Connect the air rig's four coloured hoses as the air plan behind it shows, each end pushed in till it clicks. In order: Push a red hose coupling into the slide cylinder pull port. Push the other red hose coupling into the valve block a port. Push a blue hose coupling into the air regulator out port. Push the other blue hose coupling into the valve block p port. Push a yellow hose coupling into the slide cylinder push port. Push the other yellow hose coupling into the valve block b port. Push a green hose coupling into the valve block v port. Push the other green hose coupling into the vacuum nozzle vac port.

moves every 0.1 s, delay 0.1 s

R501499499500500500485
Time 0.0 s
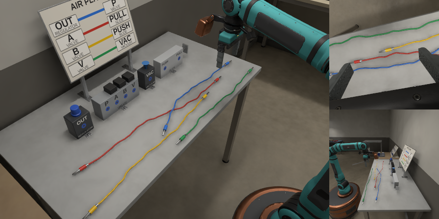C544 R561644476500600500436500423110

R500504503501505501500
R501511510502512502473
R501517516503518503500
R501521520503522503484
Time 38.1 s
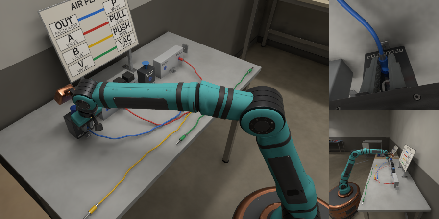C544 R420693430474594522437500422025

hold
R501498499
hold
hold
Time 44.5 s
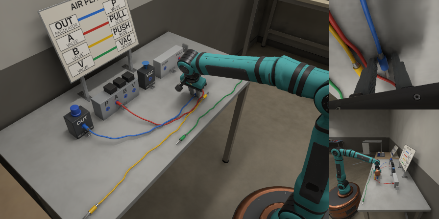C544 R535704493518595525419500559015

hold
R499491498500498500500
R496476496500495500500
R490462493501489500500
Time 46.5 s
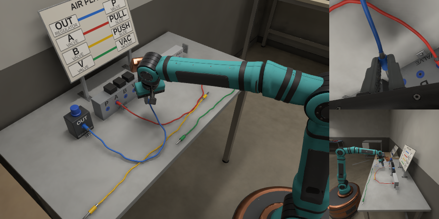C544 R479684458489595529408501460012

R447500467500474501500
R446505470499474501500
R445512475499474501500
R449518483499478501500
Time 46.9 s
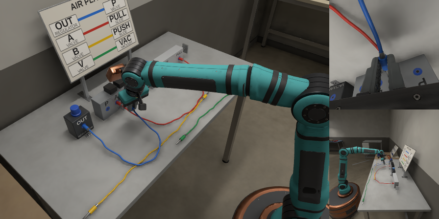C544 R462685448481595524423501436012

R458523492500483501500
R470521498500490501500
R484513501
hold
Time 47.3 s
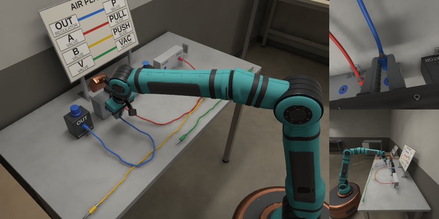C544 R448692445477595520436501423012

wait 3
R501499500
hold
R501499501
hold
hold
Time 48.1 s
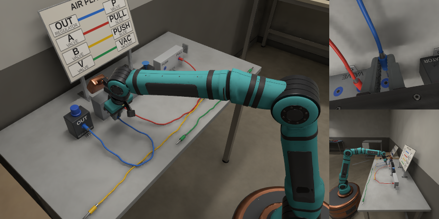C544 R448693445476595520436500423012

R502498504
R503499508499500500500
R502499510
R500499510
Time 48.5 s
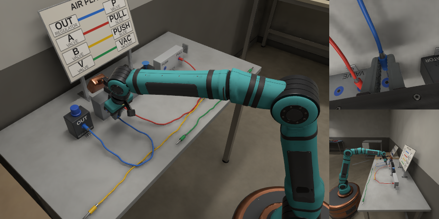C544 R448693446476595520436500423012

R497499509
R495498508
R494498508
R493498508
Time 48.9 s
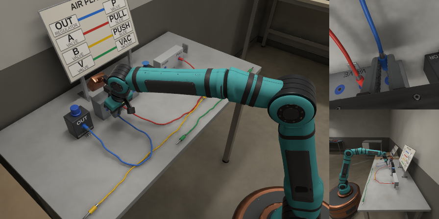C544 R447693449477595519436500423012

R492498508
R492499508
R491499509
R491499509
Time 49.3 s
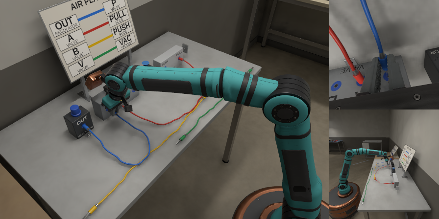C544 R444693451476595519436500423012

R490498510
R489499510501500500500
R489499510
R489499510
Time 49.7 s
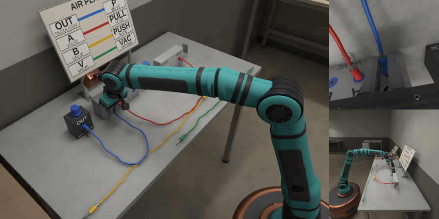C544 R442693453478596518436500423012

R491499508
R495499506
hold
hold
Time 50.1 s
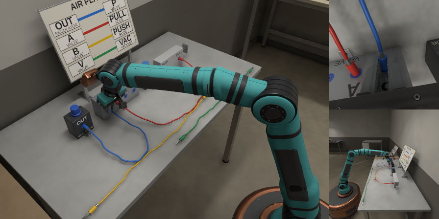C544 R440693455479596518436501423012

R499499502
R502499500
hold
hold
R502499500
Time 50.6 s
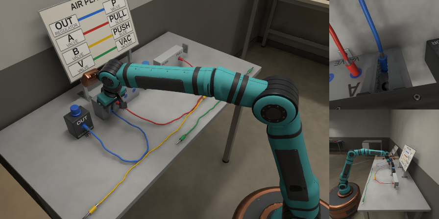C544 R440693455477596519436500423012

hold
hold
R502499500500500500521
hold
hold
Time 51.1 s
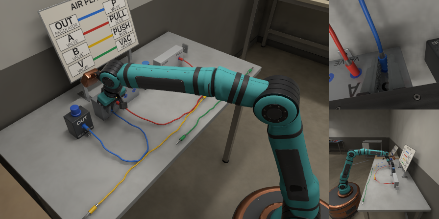C544 R440693455477595519437500423029

hold
hold
hold
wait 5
R507484497500502500500
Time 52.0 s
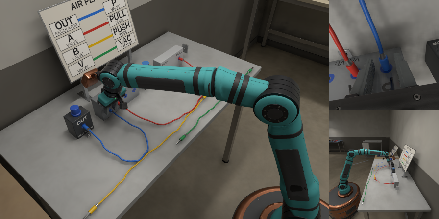C544 R440693455477595519437500423033

R515471495500504500500
R529464496500510501500
R542468501500517501500
R551479508500522500500
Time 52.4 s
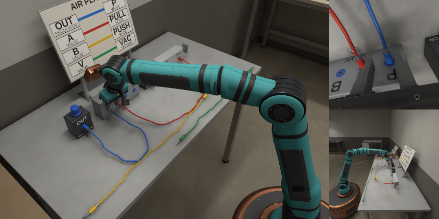C544 R445686454478595521432500427033

R556489513500525500500
R558497516500525500500
R560501518500526500500
R560503518501526499500
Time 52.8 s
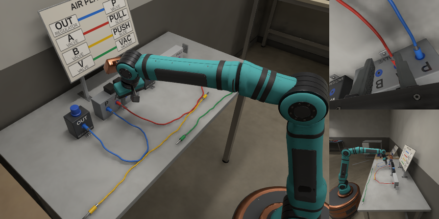C544 R462682458483595525415499447033

R560504518501526499500
R560504519501526499500
R560504519500525500500
R560504519500525500500
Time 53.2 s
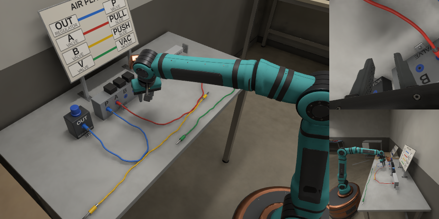C544 R483684464492595530403499477033

R560505518500526499500
R560504518500526499500
R559504518501526499500
R560504518501526499500
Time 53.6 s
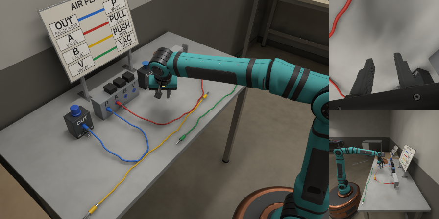C544 R499686469500595530400499501033

R560505518500526499500
R560504519500525499500
R559505518500525499500
R559504518500525499500
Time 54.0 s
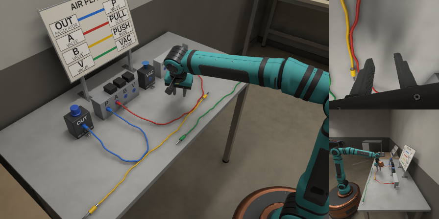C544 R518687475508595529404500529033

R559504518501526499500
R555504517501524499500
R548503514500521499500
R533502510500514500500
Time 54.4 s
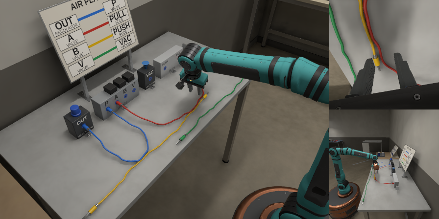C544 R535689481516595526416500554033

hold
hold
R503499500
hold
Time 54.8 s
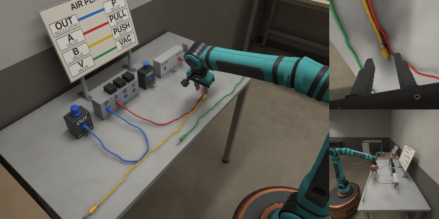C544 R541690483518595524421500561033

hold
R508507505500498500492
R514515510500496500500
R516524512500495500500
R512527511500495500500
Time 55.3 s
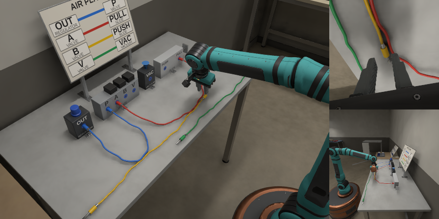C544 R543691484518595525420500560025

R508526507
R505521505
R505513501
R505506498
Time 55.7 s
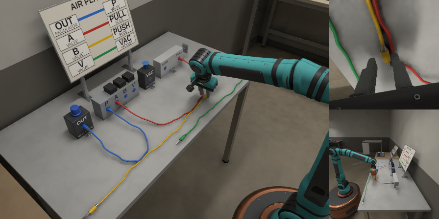C544 R547700488517595525418500557025

R507501495
R508500494
R507503495
R505505497
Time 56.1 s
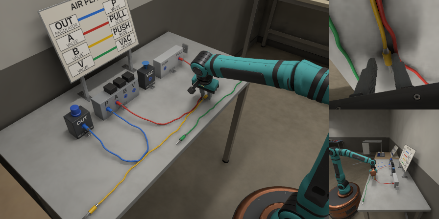C544 R548702486517595525418500557025

R503505498
hold
hold
hold
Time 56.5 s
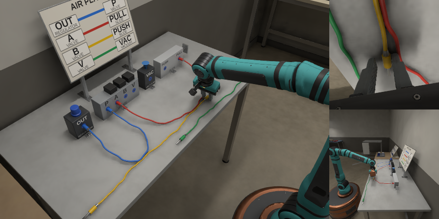C544 R549703486517595525418500557025

hold
hold
hold
R500499499
R499499499
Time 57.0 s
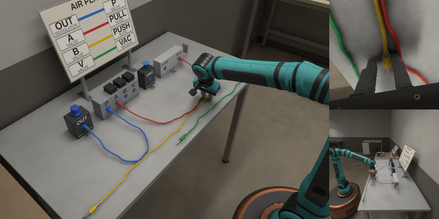C544 R549703486517595525418500557025

hold
hold
hold
R501499499500500500475
hold
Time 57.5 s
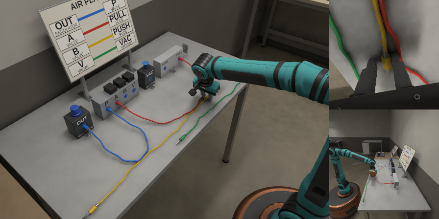C544 R549703486517595525418500557025

hold
hold
R500497499500499500500
R498487501501496500500
R497476503501493500500
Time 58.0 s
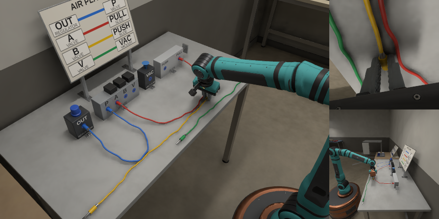C544 R549703486517595525417500556013

R494468505500487500500
R492467506500481500500
R489469509500477500500
R486471511500476500500
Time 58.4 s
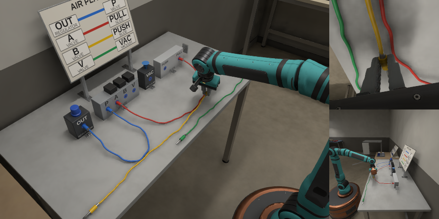C544 R547696487514595527411500546013

R483475514500475500500
R480478516500475500500
R478484518500475501500
R476487520500475501500
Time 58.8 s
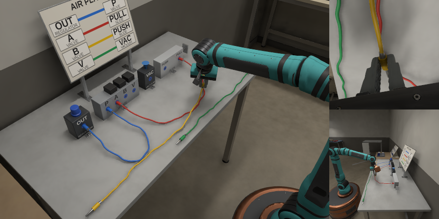C544 R541687492506595530401501517013

R475492521501475501500
R474495521501475501500
R474497521501475501500
R474497521500475501500
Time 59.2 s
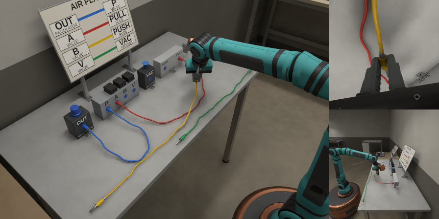C544 R534685498498595531400500493013

R474498521500475500500
R474498521500475500500
R474500521500475500500
R475501521500475501500
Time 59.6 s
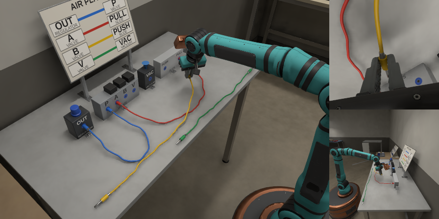C544 R526684505490595529406500466013

R475503522500475501500
R476505522500475501500
R477509522500475501500
R479513521500476501500
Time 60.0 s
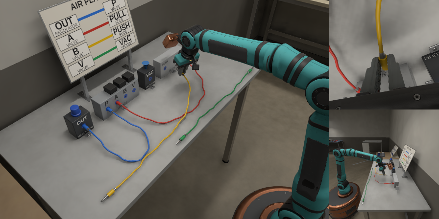C544 R517686513482595524421500439013

R482516520500481500500
R486518518500487500500
R490514513500493500500
hold
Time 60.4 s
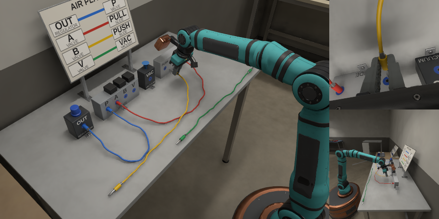C544 R511690519477595520434500425013

hold
hold
hold
hold
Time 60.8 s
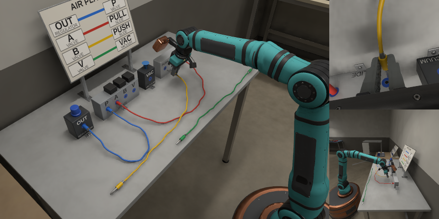C544 R510692521476595519436500423013

hold
hold
R501499503
R501499506500499500500
R500500509
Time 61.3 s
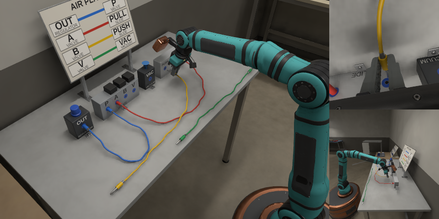C544 R510693521476595519436500423013

R499500508
R497499508
R495498507
R493498507
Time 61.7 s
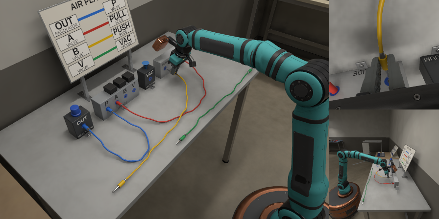C544 R510693524476595519437500423013

R492499506
R491499506
R490498507
R490498508
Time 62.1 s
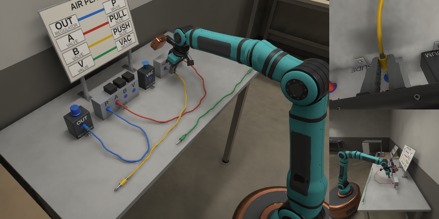C544 R507693526476595519437500422013

R490499508
R490499508
R489499509
R489499508
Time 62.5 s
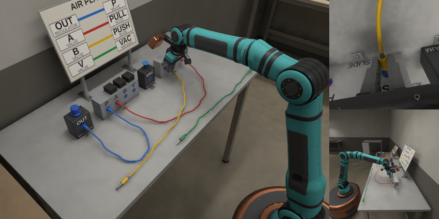C544 R504693529477595519437500422013

R488500509
hold
R494499504
R496499503
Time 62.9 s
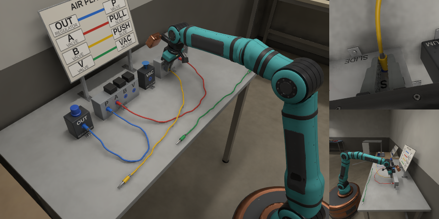C544 R502693530477596518437500422013

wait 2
R499499501
R501500499
R502500498
hold
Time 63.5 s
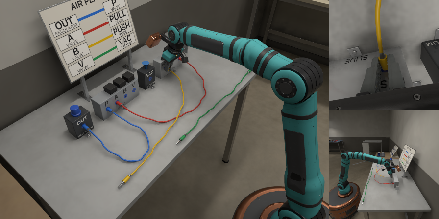C544 R502693530477596518437500422013

hold
hold
R501499499500500500520
hold
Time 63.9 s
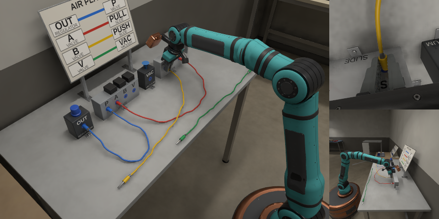C544 R502693530476595519437500422013

hold
hold
hold
hold
R504485493500499500500
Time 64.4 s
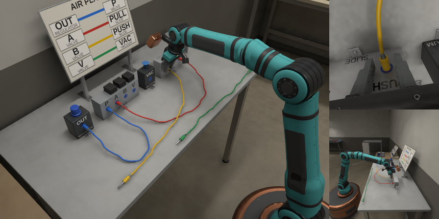C544 R502693530476595519437500422033

R507472486500497500500
R506464470501492500500
R502466454501487500500
R494477441500482500500
